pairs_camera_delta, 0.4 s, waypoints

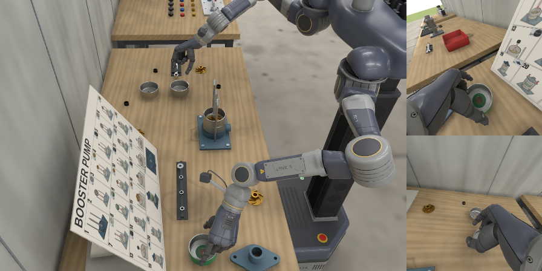R -87 -263 1401, -15 91 38, -94 -25 22, 19, tips 15 23 124, 15 71 125, 7 43 74, -10 40 66, -21 39 59. L 4 304 981, -41 61 67, 11 -70 71, 68, tips 15 10 124, 15 -103 124, 6 -43 74, -10 -40 66, -21 -39 59. Base. Camera 959, 2 -71 -70

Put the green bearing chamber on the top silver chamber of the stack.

R: position x=+0 y=+0 z=+0 rotation rx=-0.2 ry=+0.6 rz=-0.2 thumb thumb_x=+0 thumb_y=+0 thumb_z=+0 index index_x=+0 index_y=-1 index_z=+0 middle middle_x=+0 middle_y=+0 middle_z=+0 ring ring_x=+0 ring_y=+0 ring_z=-1 little little_x=+0 little_y=+0 little_z=-1 | L: position x=-1 y=+16 z=+15 rotation rx=-0.3 ry=+0.3 rz=+0.7 grip=-13 thumb thumb_x=+0 thumb_y=-9 thumb_z=+0 index index_x=+0 index_y=+11 index_z=+1 middle middle_x=+0 middle_y=+0 middle_z=-1 ring ring_x=+0 ring_y=+0 ring_z=+0 little little_x=+0 little_y=+0 little_z=+0 | base forward=+0 left=+0 turn_left=+0.0
